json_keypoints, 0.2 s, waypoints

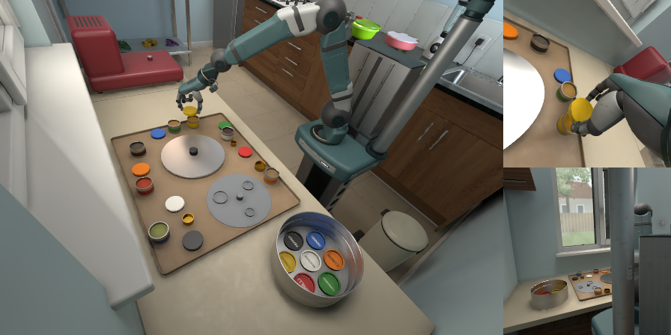R 518 -339 91, 1 0 -100, 78 -62 1, 33, tips 15 13 124, 15 78 125, 6 44 63. Base. Camera 815 434 626, -46 -53 -71, -83 54 14
{"arm": {"points": [516.7, -338.5, 210.8, 497.4, -322.6, 90.4, 538.9, -355.4, 91.1], "thumb": [15.0, 13.1, 124.4], "index": [14.9, 77.7, 125.1], "middle": [6.2, 44.4, 63.0]}, "base": [0.0, 0.0, 0.000]}

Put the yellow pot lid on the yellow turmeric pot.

{"arm": {"points": [505.6, -341.9, 207.2, 491.5, -329.4, 87.2, 520.8, -353.2, 87.2], "thumb": [15.4, 26.8, 122.3], "index": [16.2, 64.0, 123.2]}, "base": [-0.1, 0.0, 0.001]}
